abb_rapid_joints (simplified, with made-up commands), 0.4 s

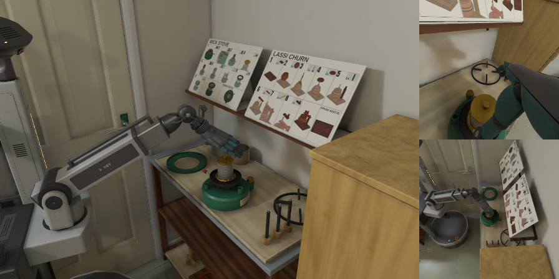R joints 2 114 78 -13 -72 55, 706 -36 252, 33 28 -90, 65 -76 0, 93, tips 15 -35 106, 21 127 102, 4 128 107, -12 128 103, -31 120 82. Torso joints 496. Base. Camera 290 -1097 845, 28 86 -43, 95 -33 -3
MoveAbsJ [1.9,114.3,78.2,-12.6,-72.3,55.4], v10, fine, tool0;
g_MoveTo 93.1;
Set_thumb [14.7,-35.1,106.2];
Set_index [21.3,127.5,101.9];
Set_middle [3.8,128.1,106.7];
Set_ring [-12.5,127.9,103.2];
Set_little [-30.5,119.8,82.4];
Set_torso [496.3];
Set_base [0.0,0.0,0.0];

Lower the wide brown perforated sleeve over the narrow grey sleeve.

MoveAbsJ [-1.5,110.5,102.0,-11.8,-67.4,56.6], v300, fine, tool0;
Set_thumb [14.8,-22.0,116.0];
Set_index [21.1,114.4,112.1];
Set_middle [3.9,115.7,116.4];
Set_ring [-12.4,114.5,113.9];
Set_little [-28.1,110.2,91.9];
Set_base [0.1,0.0,0.0];
